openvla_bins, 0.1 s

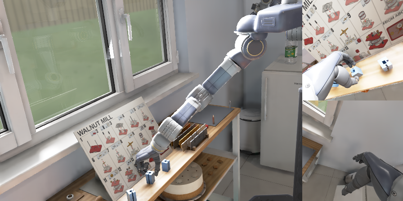R 605 -413 1847, 10 94 33, -65 -19 74, 96, tips 15 -12 123, 21 106 124, 4 106 125, -13 107 122, -28 104 102. L -5 285 1186, 11 94 33, 90 5 -44, 37, tips 15 -21 124, 24 -73 125, 7 -73 126, -10 -40 66, -22 -39 59. Base. Camera 706, -10 -94 -33

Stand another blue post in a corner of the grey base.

128 128 128 128 128 128 255 128 128 128 128 128 128 128 128 128 128 128 128 128 128 128 128 130 129 128 128 128 99 128 128 128 128 128 128 128 128 128 128 128 128 128 128 128 128 128 128
